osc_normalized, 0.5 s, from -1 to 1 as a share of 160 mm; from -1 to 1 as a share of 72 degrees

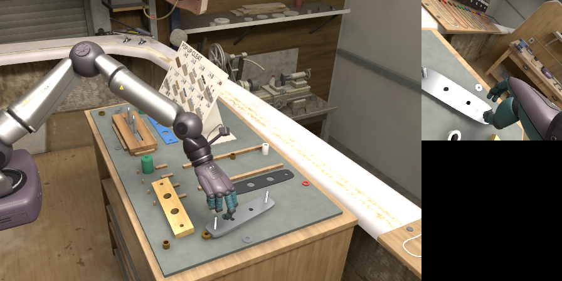R 585 -286 87, 1 -3 -100, 26 -97 3, 28, tips 15 25 125, 24 68 126, 6 69 125, -10 41 66, -22 39 60. Base. Camera 223 -1011 792, 35 78 -52, 91 -41 0

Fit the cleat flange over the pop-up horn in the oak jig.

[0.318, 0.085, -0.125, 0.015, 0.004, -0.007, 0.41, 0.000, 0.000, 0.000, 0.000, 0.000, 0.000, 0.000, 0.000, 0.000, 0.000, -0.007, 0.004, 0.000, 0.000, 0.000, 0.000, 0.000, 0.000]
